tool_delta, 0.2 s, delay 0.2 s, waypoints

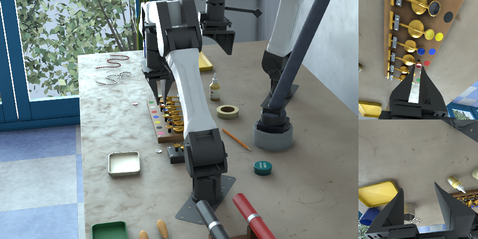R 133 590 1759, -6 100 -2, 17 -1 -98, 75. L -68 657 1510, -2 100 8, -96 0 -26, 16. Camera 705, -1 43 90, 100 3 0

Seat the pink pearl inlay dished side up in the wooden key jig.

R500500500502500500500 L494500503500498500510
